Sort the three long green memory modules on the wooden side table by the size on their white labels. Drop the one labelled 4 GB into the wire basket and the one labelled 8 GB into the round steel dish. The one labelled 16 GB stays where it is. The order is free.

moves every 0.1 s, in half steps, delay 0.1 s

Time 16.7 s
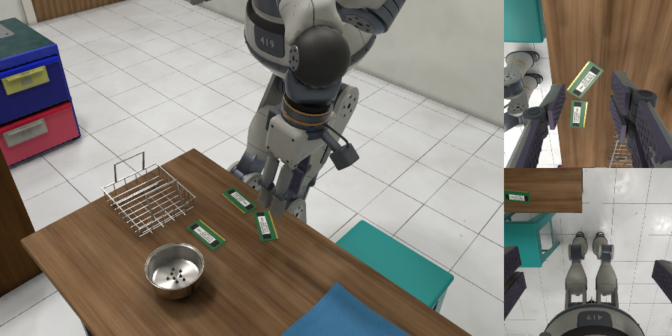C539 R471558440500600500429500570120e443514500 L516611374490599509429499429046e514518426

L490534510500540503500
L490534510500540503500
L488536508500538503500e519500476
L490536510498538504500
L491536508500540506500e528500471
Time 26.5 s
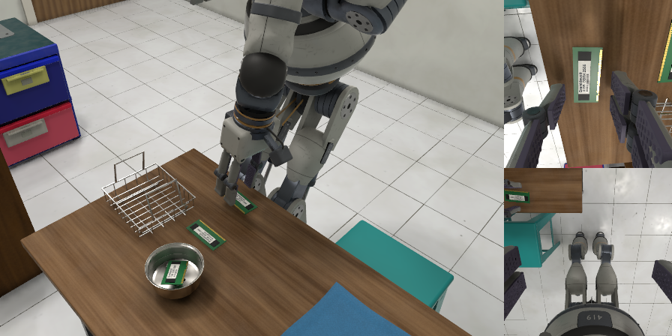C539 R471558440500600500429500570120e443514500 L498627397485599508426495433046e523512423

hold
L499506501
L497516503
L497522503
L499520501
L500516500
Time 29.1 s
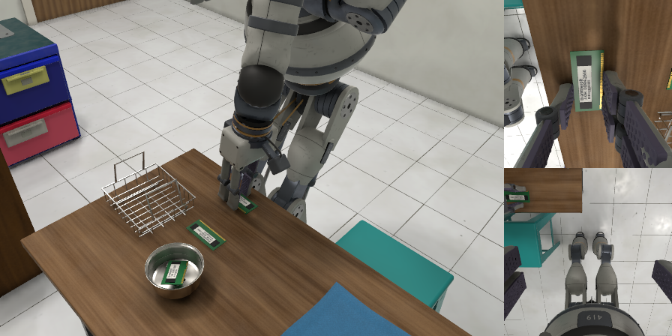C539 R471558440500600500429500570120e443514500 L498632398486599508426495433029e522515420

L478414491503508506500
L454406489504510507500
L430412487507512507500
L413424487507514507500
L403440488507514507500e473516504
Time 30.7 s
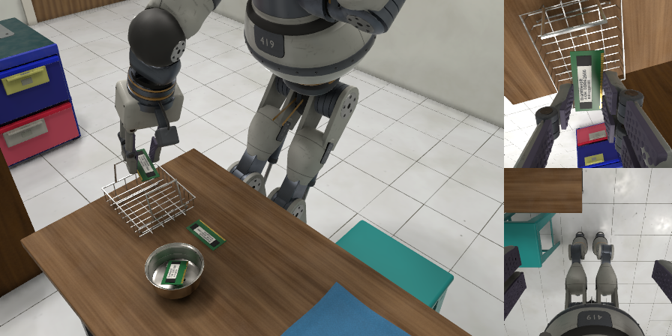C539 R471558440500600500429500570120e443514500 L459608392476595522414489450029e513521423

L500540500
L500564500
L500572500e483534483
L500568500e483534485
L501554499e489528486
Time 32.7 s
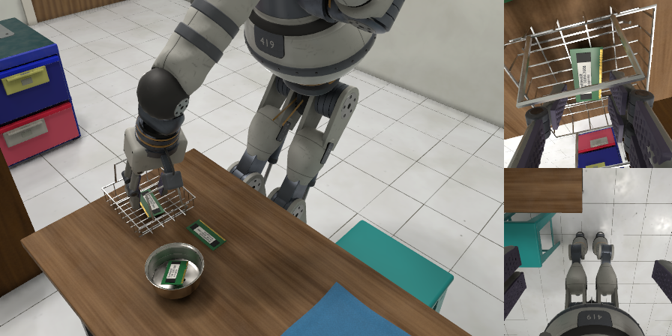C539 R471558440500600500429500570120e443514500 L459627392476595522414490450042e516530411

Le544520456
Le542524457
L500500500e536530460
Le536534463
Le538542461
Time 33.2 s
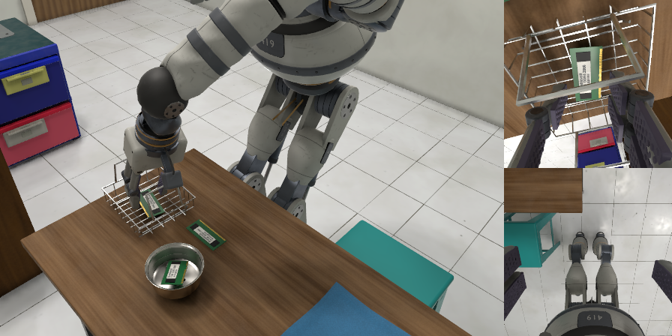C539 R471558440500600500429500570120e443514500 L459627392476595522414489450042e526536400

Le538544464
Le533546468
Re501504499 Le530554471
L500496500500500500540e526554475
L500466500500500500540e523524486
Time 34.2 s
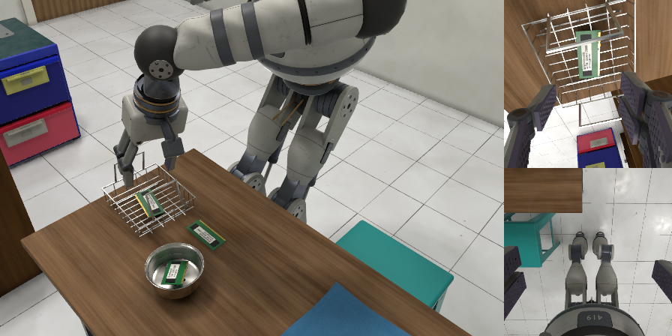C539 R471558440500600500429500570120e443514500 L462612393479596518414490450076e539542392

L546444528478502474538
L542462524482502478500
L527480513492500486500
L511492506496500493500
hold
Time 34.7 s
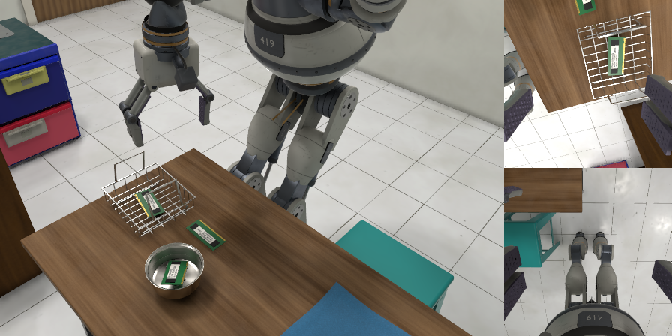C539 R471558440500600500429500570120e443514500 L471598399496600502413498451116e540528398

hold
hold
hold
hold
hold
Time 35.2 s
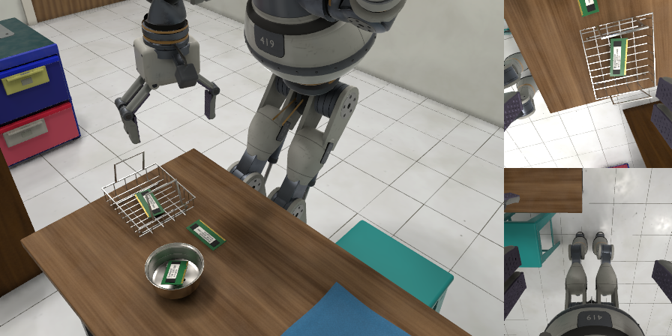C539 R471558440500600500429500570120e443514500 L471598399497600502413498451120e539528398

hold
hold
hold
hold
hold
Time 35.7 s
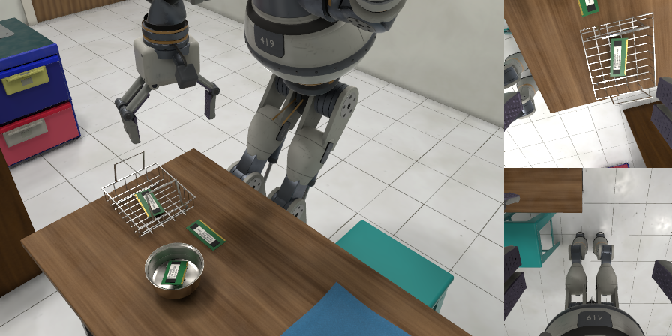C539 R471558440500600500429500570120e443514500 L471598399497600502413498451120e539528398

done
